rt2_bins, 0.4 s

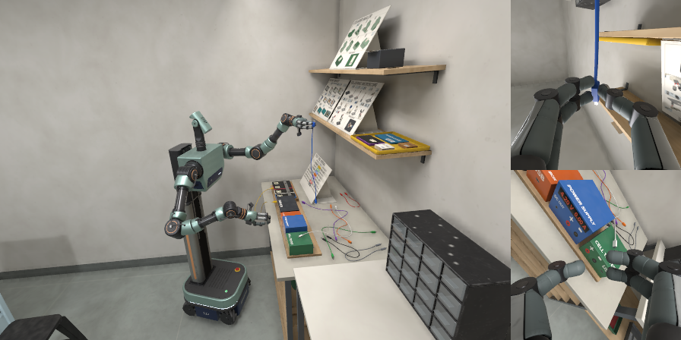R 557 -266 993, 70 46 -54, 70 -29 65, 24, tips 0 -21 129, 12 20 131, -12 20 131. L 778 -22 1489, 71 -70 0, 70 71 0, 3, tips 0 10 145, 12 -10 146, -12 -10 147. Base. Camera 944 -1492 1800, -31 88 -35, 95 30 -8

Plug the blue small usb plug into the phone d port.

0 128 128 128 128 128 128 206 128 128 128 128 128 128 128 128 128 128 128 128 128 128 128 255 128 128 128 128 128 128 128 128 128 85 122 181
